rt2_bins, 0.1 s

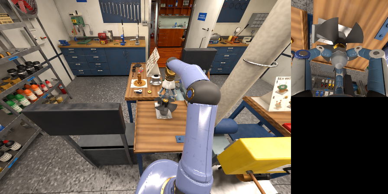R 589 -22 194, 0 0 -100, -97 24 0, 39, tips 0 -28 132, 24 13 131, -24 13 131. Base. Camera 25 149 683, 75 -2 -66, -3 -100 0

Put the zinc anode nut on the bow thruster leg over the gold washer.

0 128 128 126 128 128 128 211 128 128 128 128 128 128 128 128 128 128 128 128
